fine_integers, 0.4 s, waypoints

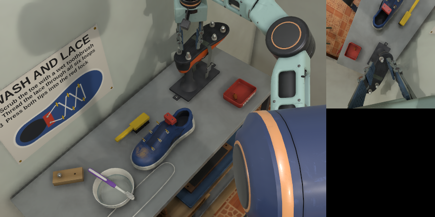R 618 -287 276, 9 -5 -99, 61 79 2, 42. Base. Camera -73 336 1132, 50 -35 -79, -65 -76 -7
61758,-28723,27552,9830,28737,-204,4151,0,0,0

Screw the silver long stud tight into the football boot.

57885,-26833,30886,9086,26467,-587,5011,21,-16,1
